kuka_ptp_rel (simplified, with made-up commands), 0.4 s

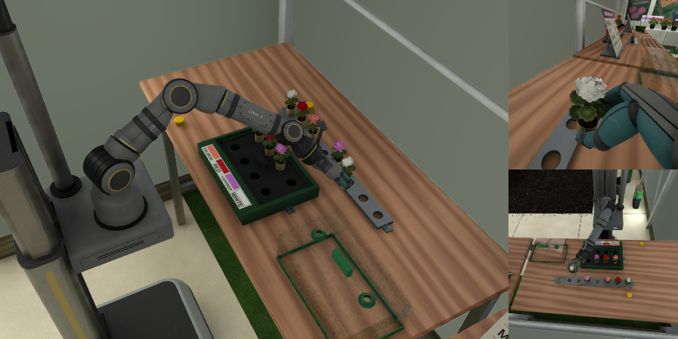R joints -16 54 -43 78 -16 18 119, 666 -207 85, 65 -2 -76, -3 -100 0, 23, tips 12 20 104, 18 54 105, 3 56 105. Torso joints 531. Base. Camera -7 -993 1116, 31 64 -70, 90 -44 -1

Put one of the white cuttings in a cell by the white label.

PTP_REL {A1 -23.09, A2 -4.58, A3 -13.91, A4 19.88, A5 -0.82, A6 0.11, A7 9.76}
GRIP(7.6)
SET_thumb({thumb_x 1.6, thumb_y 0.2, thumb_z 0.6})
